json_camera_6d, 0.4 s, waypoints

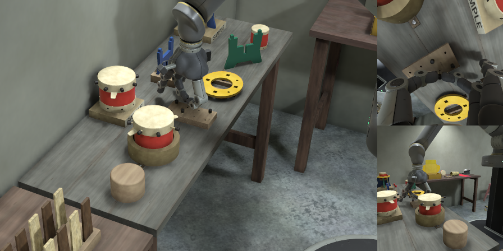R -3 -67 1775, -4 80 60, -54 -52 66, 4, tips 0 -16 157, 30 99 175, 0 12 160, -30 103 173. Camera 1021, 3 -81 -58
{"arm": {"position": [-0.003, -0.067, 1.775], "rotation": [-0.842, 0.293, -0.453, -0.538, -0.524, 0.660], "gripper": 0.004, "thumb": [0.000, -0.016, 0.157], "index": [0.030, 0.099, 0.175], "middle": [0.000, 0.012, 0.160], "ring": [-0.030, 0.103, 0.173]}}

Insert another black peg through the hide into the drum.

{"arm": {"position": [0.006, -0.071, 1.745], "rotation": [-0.858, 0.207, -0.470, -0.475, -0.670, 0.571], "gripper": 0.000, "thumb": [0.000, -0.010, 0.154], "index": [0.030, 0.094, 0.176], "middle": [0.000, 0.002, 0.155], "ring": [-0.030, 0.108, 0.171]}}
